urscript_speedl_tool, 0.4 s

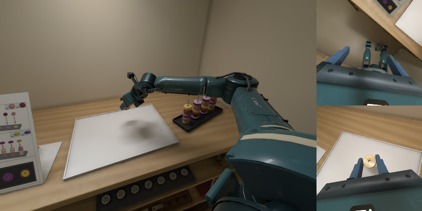R -158 329 552, -58 70 42, 58 0 81, 36. L -363 121 53, 0 100 0, 75 0 66, 110. Base. Head -41 31. Camera 445, 0 51 86, 100 0 0

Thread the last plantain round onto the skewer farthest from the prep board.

speedl(in_tool([-0.079, 0.167, -0.147, -0.19, -0.02, 0.19]), a=5) # right
rq_move(189) # right
speedl(in_tool([0.000, 0.000, 0.000, 0.00, 0.00, 0.00]), a=5) # left
rq_move(0) # left
set_base([0.000, 0.000, 0.000])
set_head([0.00, 0.00])
